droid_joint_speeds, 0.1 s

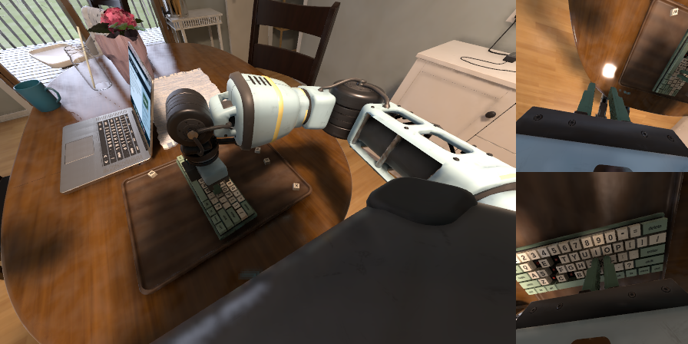R joints 115 22 -82 104 -96 97 -16, 475 -55 52, 0 0 -100, -99 -12 0, 9. L joints 153 57 -88 118 -62 106 -109, 405 263 259, -1 0 -100, 11 -99 0, 25. Torso joints 301. Base. Camera 211 -36 429, 53 -29 -79, -48 -88 0

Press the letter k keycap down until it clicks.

[0.02, 0.35, 0.11, 0.11, 0.11, 0.06, -0.08, 0.77, 0.00, -0.01, 0.00, 0.00, 0.00, 0.00, 0.01, 0.77, 0.001, 0.000, 0.000, 0.00]
